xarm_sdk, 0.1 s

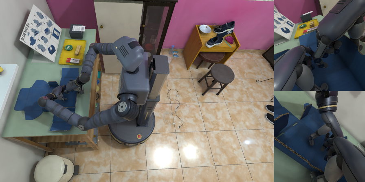R 489 -14 39, 9 1 -100, 99 13 10, 40, tips 16 9 117, 15 85 118, 6 43 74, -10 40 66, -21 39 60. L 545 -21 18, -35 -21 -91, -8 98 -19, 47, tips 13 -2 114, 14 -85 118, 6 -44 74, -10 -40 66, -21 -39 59. Base. Camera 88 562 1184, -8 -47 -88, -100 1 8
right.set_servo_cartesian([489.2, -14.3, 39.2, 174.5, 0.1, 97.2])
right.set_gripper_position(356)
right.move_thumb(15.6, 9.1, 117.0)
right.move_index(15.3, 85.2, 118.4)
right.move_middle(6.5, 43.4, 74.1)
right.move_ring(-9.7, 40.3, 65.8)
right.move_little(-21.1, 38.9, 59.7)
left.set_servo_cartesian([544.8, -20.7, 17.8, -168.2, -21.2, -179.5])
left.set_gripper_position(416)
left.move_thumb(13.3, -2.4, 114.0)
left.move_index(14.5, -85.2, 118.0)
left.move_middle(6.5, -43.5, 74.3)
left.move_ring(-10.2, -40.0, 66.3)
left.move_little(-20.9, -39.2, 59.4)
base.move(0.0, 0.0, 0.0)

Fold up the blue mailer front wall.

right.set_servo_cartesian([489.1, -14.4, 26.0, 180.2, 0.0, 97.2])
right.set_gripper_position(352)
right.move_thumb(14.9, 9.8, 116.9)
right.move_middle(6.5, 43.4, 74.2)
right.move_ring(-9.7, 40.4, 65.4)
right.move_little(-20.8, 38.8, 59.7)
left.set_servo_cartesian([544.0, -20.2, 9.5, -167.4, -21.6, -179.8])
left.set_gripper_position(446)
left.move_thumb(10.8, 1.3, 115.4)
left.move_middle(6.5, -43.5, 74.4)
left.move_ring(-10.3, -40.0, 66.4)
left.move_little(-20.4, -39.1, 59.3)
